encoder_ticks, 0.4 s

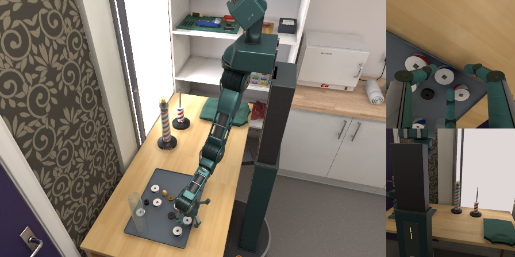R joints -74 25 49 -12 -112 -18, 195 335 44, 0 0 -100, -3 100 0, 64, tips 0 -40 153, 35 20 153, -35 20 153. Torso joints 789. Base. Camera -56 1059 1271, 23 -73 -64, -96 -29 -1
1201,2338,2602,1914,771,1846,64,0,-40,153,35,20,153,-35,20,153,789,0,0,2048

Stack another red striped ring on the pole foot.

1201,2374,2480,1919,856,1861,64,0,-40,153,35,20,153,-35,20,153,789,0,0,2048
